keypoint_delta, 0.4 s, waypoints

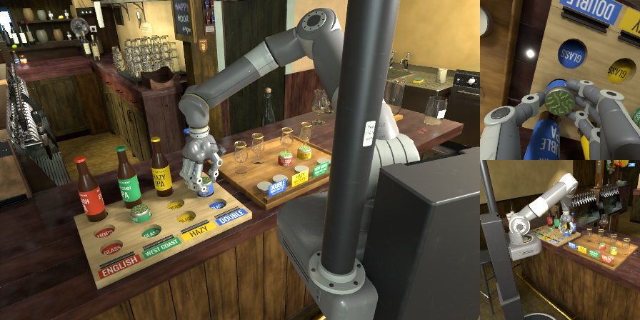R -144 553 919, 0 100 0, -65 0 -76, 51, tips 0 -38 175, 30 20 178, 0 36 178, -30 20 178. Base. Camera 622, -2 46 89, 100 4 0

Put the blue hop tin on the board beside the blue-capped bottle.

R501514501488501487507500510t500526492i500486495m500485497r500486495 B500500500
